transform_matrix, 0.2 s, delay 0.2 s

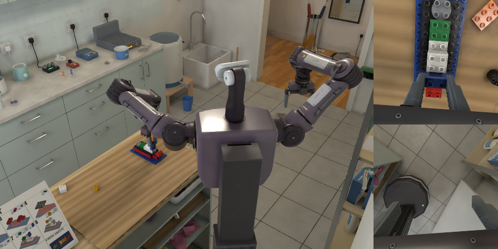R 421 -381 335, 0 0 -100, 0 -100 0, 110. L 471 347 100, -1 0 -100, 75 -66 0, 31. Base. Camera -1078 221 1270, 82 -3 -56, -5 -100 -2
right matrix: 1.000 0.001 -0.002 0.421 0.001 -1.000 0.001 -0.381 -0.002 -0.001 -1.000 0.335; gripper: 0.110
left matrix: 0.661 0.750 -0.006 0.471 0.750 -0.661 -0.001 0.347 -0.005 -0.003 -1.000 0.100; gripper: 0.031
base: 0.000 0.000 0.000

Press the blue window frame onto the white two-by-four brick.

right matrix: 1.000 0.001 -0.002 0.421 0.001 -1.000 0.000 -0.381 -0.002 0.000 -1.000 0.335
left matrix: 0.661 0.750 -0.003 0.471 0.750 -0.661 -0.001 0.347 -0.003 -0.002 -1.000 0.088; gripper: 0.000
